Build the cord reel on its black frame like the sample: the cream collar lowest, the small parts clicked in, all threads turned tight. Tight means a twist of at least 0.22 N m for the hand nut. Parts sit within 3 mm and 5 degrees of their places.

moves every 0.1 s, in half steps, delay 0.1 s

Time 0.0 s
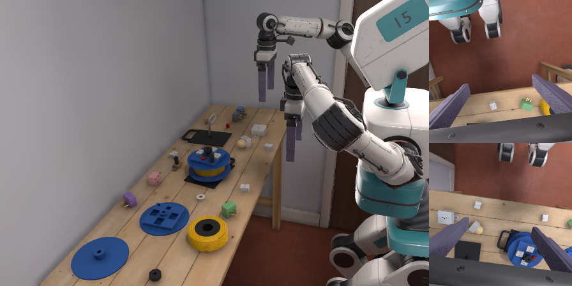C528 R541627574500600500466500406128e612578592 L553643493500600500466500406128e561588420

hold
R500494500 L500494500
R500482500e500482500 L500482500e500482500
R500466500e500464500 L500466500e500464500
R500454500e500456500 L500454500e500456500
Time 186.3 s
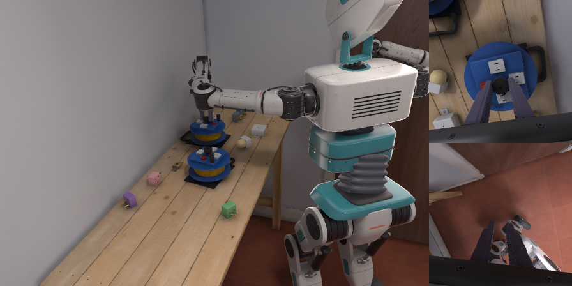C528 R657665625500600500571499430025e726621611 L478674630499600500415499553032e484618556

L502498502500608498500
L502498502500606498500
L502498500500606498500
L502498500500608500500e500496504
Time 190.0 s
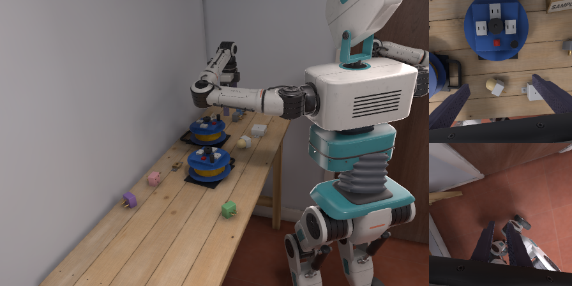C528 R657665625500600500571500430025e727620611 L506659620500600501528499596128e482614552

hold
hold
hold
hold
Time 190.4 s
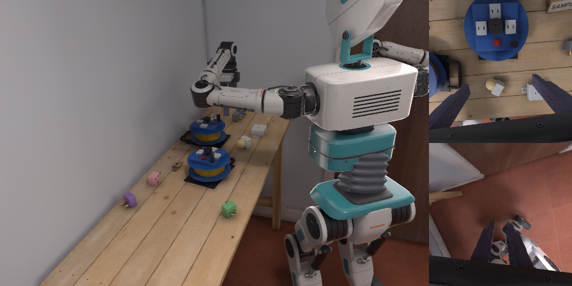C528 R657665625500600500571500430025e727620611 L506659620500600501528499596128e482614552

done
